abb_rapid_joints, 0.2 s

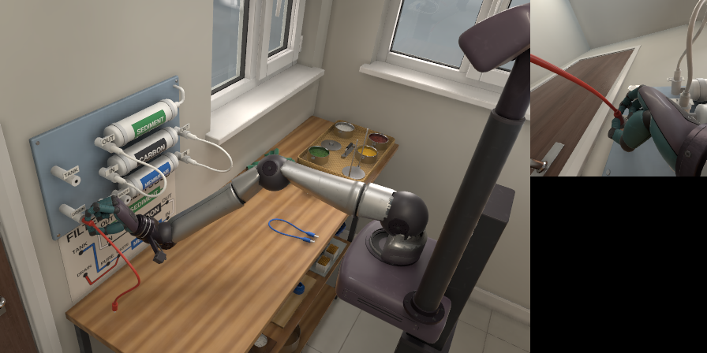R joints -4 92 46 49 -69 -73 6, 717 411 360, 58 81 5, -8 0 100, 3, tips 21 33 106, 19 56 107, 6 45 63, -11 43 55, -22 42 50. Torso joints 803. Camera -38 939 1108, 38 -73 -57, -85 -51 9
MoveAbsJ [-4.4,91.6,45.8,49.0,-68.6,-73.5,6.3], vmax, fine, tool0;
g_MoveTo 2.9;
Set_thumb [21.1,33.0,106.0];
Set_index [19.0,56.4,107.3];
Set_middle [6.2,45.4,62.7];
Set_ring [-10.6,43.3,55.4];
Set_little [-22.1,42.3,50.2];
Set_torso [803.3];

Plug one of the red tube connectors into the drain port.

MoveAbsJ [-5.1,92.4,45.5,46.0,-68.6,-72.8,8.0], vmax, fine, tool0;
g_MoveTo 0.6;
Set_thumb [19.9,53.7,94.3];
Set_index [23.0,36.4,94.5];
Set_middle [6.2,45.4,62.8];
Set_ring [-10.8,43.4,55.3];
Set_little [-21.5,41.8,50.7];
